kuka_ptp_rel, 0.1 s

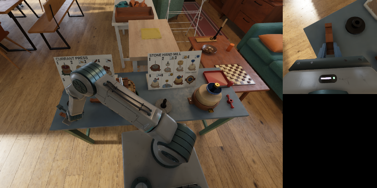R joints -50 63 18 94 32 -19 137, 374 597 45, 31 56 -77, 87 -49 0, 23. Torso joints 540. Base. Head -8 57. Camera -7 141 818, 54 -8 -84, -15 -99 0

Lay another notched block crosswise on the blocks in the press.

PTP_REL {A1 0.62, A2 -3.19, A3 -0.13, A4 2.56, A5 1.12, A6 0.97, A7 -0.35}
GRIP(0.0)
